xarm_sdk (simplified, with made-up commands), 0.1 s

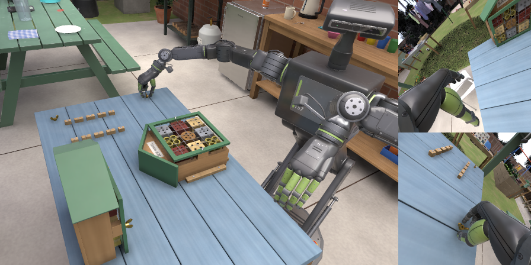R 273 -763 15, 1 -1 -100, 96 -29 1, 12, tips 15 28 125, 15 66 125, 7 44 75, -10 40 66, -21 39 60. L 500 161 267, 0 0 -100, -100 0 0, 96, tips 15 12 123, 21 -106 124, 4 -106 125, -13 -107 122, -28 -104 102. Base. Camera 1025 323 771, -59 -55 -60, -72 69 8
right.set_servo_cartesian([273.5, -763.3, 15.5, 179.4, 0.3, 73.0])
right.set_gripper_position(106)
right.move_thumb(14.9, 27.7, 124.8)
right.move_index(15.3, 66.0, 125.5)
right.move_middle(6.5, 43.5, 74.5)
right.move_ring(-9.7, 40.1, 65.9)
right.move_little(-21.4, 38.9, 59.9)
left.set_servo_cartesian([500.3, 161.1, 267.2, 179.9, 0.0, -90.0])
left.set_gripper_position(850)
left.move_thumb(15.1, 12.0, 123.1)
left.move_index(21.1, -105.6, 124.2)
left.move_middle(4.0, -106.2, 125.3)
left.move_ring(-12.5, -106.9, 121.5)
left.move_little(-28.1, -104.4, 102.2)
base.move(0.0, 0.0, 0.0)

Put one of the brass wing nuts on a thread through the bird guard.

right.set_servo_cartesian([273.2, -763.3, 14.9, 179.4, 0.3, 73.0])
right.set_gripper_position(61)
right.move_thumb(14.9, 34.7, 124.8)
right.move_index(15.3, 61.0, 125.5)
right.move_middle(6.4, 43.6, 74.6)
right.move_ring(-10.0, 40.1, 66.3)
right.move_little(-21.2, 39.0, 60.1)
left.set_servo_cartesian([500.2, 161.2, 267.3, 179.8, 0.0, -90.0])
base.move(-0.1, -0.2, 0.0)
